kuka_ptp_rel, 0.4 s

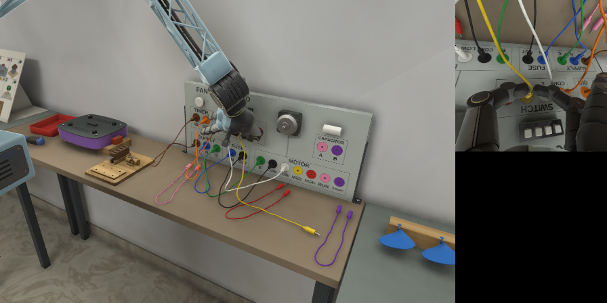R joints 3 58 -37 107 -60 -50 -30, 784 -300 157, 67 7 -74, 3 99 12, 6, tips 0 -16 158, 30 122 159, 0 14 160, -30 121 160. Torso joints 645. Camera -171 -590 601, 84 29 -45, 34 -94 2

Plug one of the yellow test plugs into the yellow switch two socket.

GRIP(0.0)
SET_thumb({thumb_x 0.0, thumb_y -2.1, thumb_z 0.2})
SET_middle({middle_x 0.0, middle_y -4.9, middle_z 0.4})
